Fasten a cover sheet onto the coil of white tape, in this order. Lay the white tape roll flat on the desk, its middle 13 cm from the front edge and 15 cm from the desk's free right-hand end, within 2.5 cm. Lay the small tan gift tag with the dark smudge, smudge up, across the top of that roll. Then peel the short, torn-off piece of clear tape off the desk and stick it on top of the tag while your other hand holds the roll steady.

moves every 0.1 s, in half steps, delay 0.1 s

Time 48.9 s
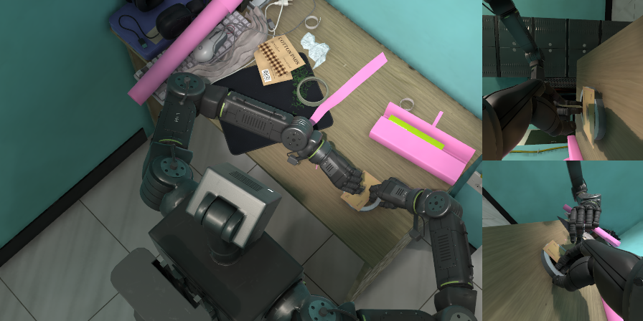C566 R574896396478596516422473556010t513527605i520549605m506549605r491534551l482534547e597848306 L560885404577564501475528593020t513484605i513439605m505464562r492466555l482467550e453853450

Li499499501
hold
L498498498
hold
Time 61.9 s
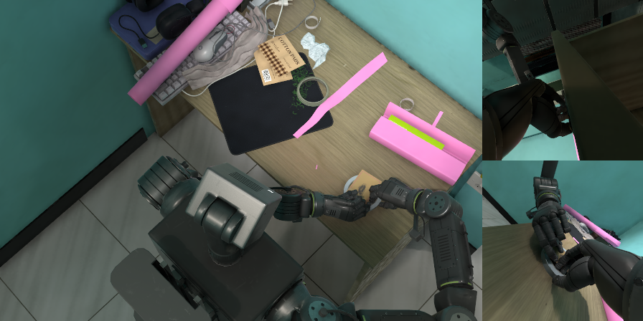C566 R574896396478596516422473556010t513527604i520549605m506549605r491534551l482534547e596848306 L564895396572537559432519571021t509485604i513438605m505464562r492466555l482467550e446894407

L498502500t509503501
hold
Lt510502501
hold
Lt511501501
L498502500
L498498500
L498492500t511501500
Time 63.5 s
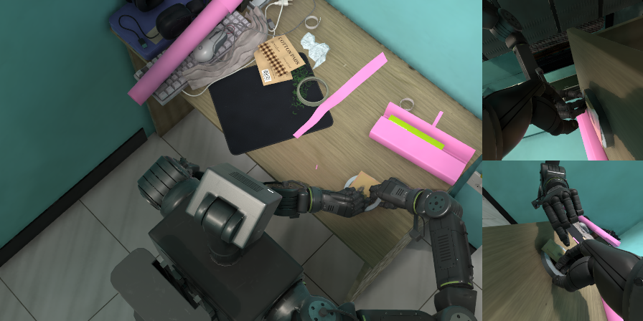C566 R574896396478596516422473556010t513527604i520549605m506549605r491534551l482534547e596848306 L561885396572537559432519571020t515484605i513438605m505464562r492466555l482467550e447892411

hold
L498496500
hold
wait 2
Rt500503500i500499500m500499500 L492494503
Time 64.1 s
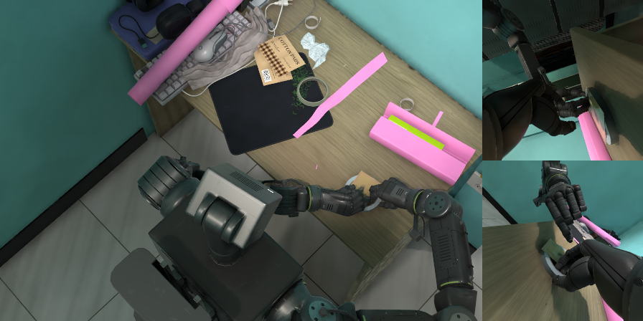C566 R574896396478596516422473556010t513527604i520549605m506549605r491534551l482534547e596848306 L561884396572537559432519571020t513484605i513438605m505464562r492466555l482467550e447892411

Rt500501500i500499500m500499500 L485488510
R500498498t500499500i500501500m500501500 L472478527500502500500
R500496498t500498500i500502500m500502500 L458468541498504502500
R500490498t500497500i500503500m500503500 L444460557497508507500
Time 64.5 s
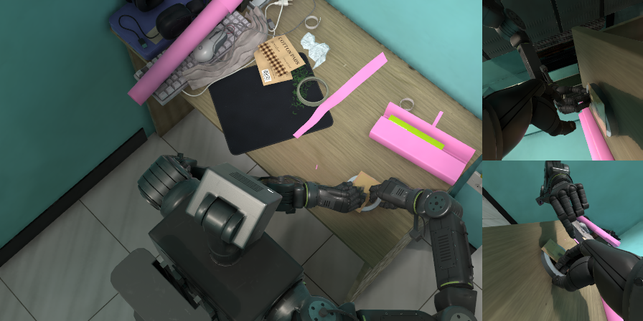C566 R574896396478596516422473556012t513526605i520551606m506551606r491534551l482534547e597848306 L557881400572537559432519571020t513484605i513438605m505464562r492466555l482467550e444889416

R500482498t500497500i500503500m500503500 L435456567498510510500
R501470494i500504500m500504500r500500502l500500501 L430456569498512512500
R502458488t500499500 L431458567496512515500
R504446471 L445464553496510513500
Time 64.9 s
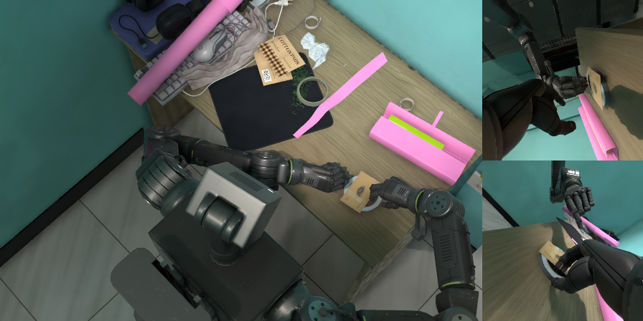C566 R575893395478596516422473556019t513523605i520554606m506554606r491534552l482534547e597847305 L548875409573542554435516575020t513484605i513438605m505464562r492466555l482467550e437880428

R509438456r500500502l500500501 L461472538
R511432442l500500501 L477484522499504504500
R513432437
R508444446r500500502l501500501e503466451
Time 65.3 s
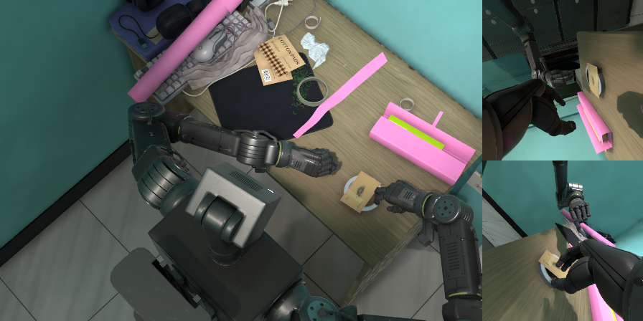C566 R576882388478596516422473556020t513523605i520555606m506555606r491534554l481534548e598842298 L542871415573546550438514577020t513484605i513438605m505464562r492466555l482467550e428867438

R506462461
R503478477
Rl500499501
hold
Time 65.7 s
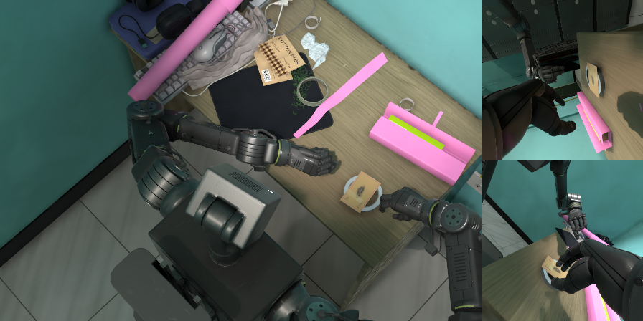C566 R578876382478596516422473556020t513523605i520555606m506555606r491534556l482534549e598838291 L541871416573546550438514577020t513484605i513438605m505464562r492466555l482467550e428866439

hold
hold
hold
hold
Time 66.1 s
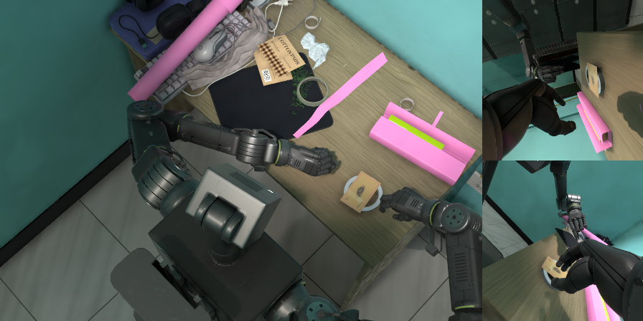C566 R578876382478596516422473556020t513523605i520555606m506555606r491534556l482533550e598837291 L541871416573546550438514577020t513484605i513438605m505464562r492466555l482467550e428866439

hold
hold
hold
hold
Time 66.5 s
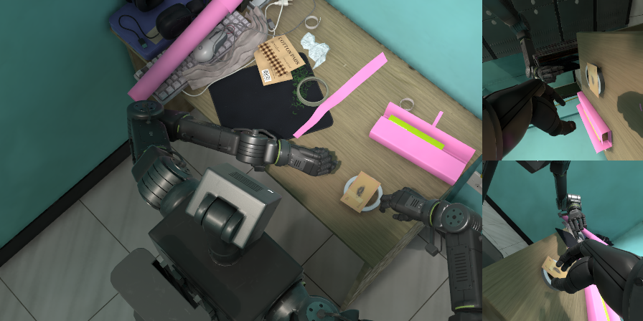C566 R578876382478596516422473556020t513523605i520555606m506555606r491534556l482533550e598837291 L541871416573546550438514577020t513484605i513438605m505464562r492466555l482467550e428866439

done
